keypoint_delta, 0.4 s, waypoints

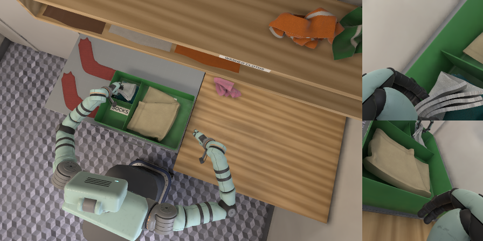R 93 1136 134, -1 100 0, -56 0 83, 48, tips 13 9 104, 18 69 105, 3 70 105. L -365 1185 429, 2 100 4, -41 5 -91, 21, tips 13 -23 105, 18 -57 105, 3 -56 105. Base. Camera 2073, 0 98 21, 100 0 0

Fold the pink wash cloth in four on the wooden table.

R500500500498500503503500496t500500500i500500500m500499500 L497437492505500513501498505t500500500 B500500500
